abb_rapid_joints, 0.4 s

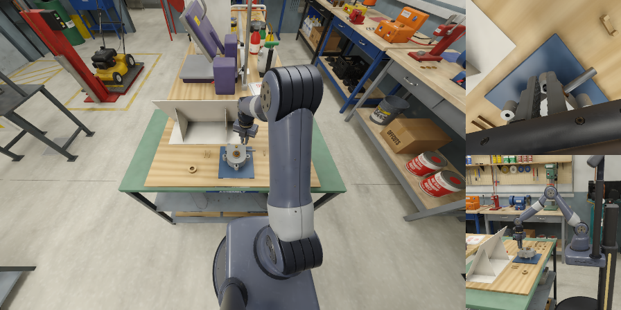R joints -11 44 81 -1 55 36, 543 94 98, 0 -1 -100, -41 -91 1, 11. Torso joints 539. Base. Head 0 54. Camera 16 153 714, 58 0 -81, 0 -100 0
MoveAbsJ [-11.2,43.8,80.8,-0.6,55.3,36.0], vmax, fine, tool0;
g_MoveTo 11.0;
Set_torso [538.6];
Set_base [0.0,0.0,0.0];
Set_head [0.1,54.3];

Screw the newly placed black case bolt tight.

MoveAbsJ [-11.9,44.0,80.3,-0.1,55.9,-13.0], vmax, fine, tool0;
g_MoveTo 13.6;
Set_base [-0.4,0.3,0.0];
